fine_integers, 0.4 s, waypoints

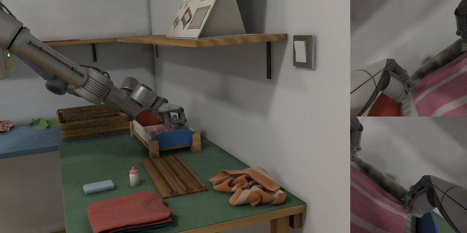R 764 56 83, 23 0 -97, 97 0 23, 0, tips 18 45 133, 25 55 133, 8 54 136, -11 46 60. L 766 270 84, 23 0 -97, -97 1 -23, 0, tips 17 -41 133, 24 -56 134, 6 -51 136, -11 -46 60. Base. Camera 253 -1503 517, 30 93 -22, 95 -32 -7
76420,5617,8318,21037,20944,2403,0,1777,4524,13296,2473,5519,13294,791,5399,13605,-1093,4634,5985,76585,26976,8414,-20887,21104,-2423,0,1701,-4081,13339,2442,-5630,13366,582,-5147,13550,-1095,-4640,6018,0,0,0

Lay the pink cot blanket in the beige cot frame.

76808,5634,8226,20978,20908,2453,0,1876,5813,12788,2438,5485,13237,588,4477,13112,-1090,4620,6016,76905,26948,8271,-20841,21040,-2527,0,1798,-5340,12899,2386,-5348,13254,559,-4326,13107,-1092,-4585,6041,-58,-42,3
